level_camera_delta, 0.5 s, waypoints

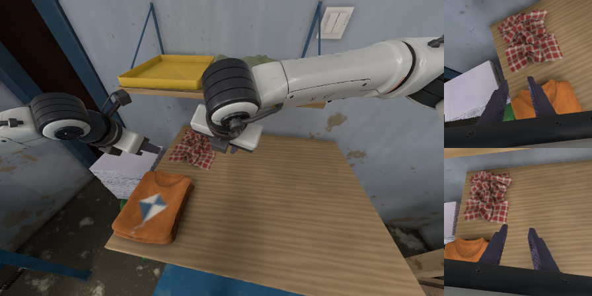R 8 290 319, -1 83 56, 94 20 -29, 42. L -242 339 366, 8 81 59, 92 17 -36, 40. Base. Head -6 43. Camera 1378, 0 68 73, 100 0 0

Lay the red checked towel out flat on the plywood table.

R430644562491476483500 L485600563483482480500 B500500500
